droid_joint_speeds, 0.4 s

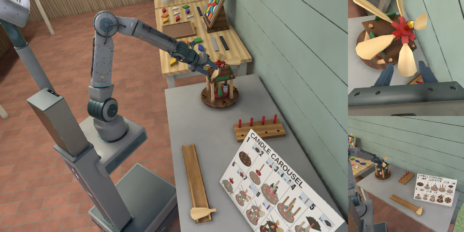R joints -9 21 -43 115 62 12 -112, 571 -275 262, 58 -35 -74, 27 -77 58, 58. Torso joints 484. Base. Camera -387 -927 1027, 51 53 -67, 62 -77 -14

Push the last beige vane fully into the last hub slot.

[0.16, -0.23, -0.10, 0.33, -0.07, -0.02, 0.05, 0.47, 0.000, 0.000, 0.000, 0.000]
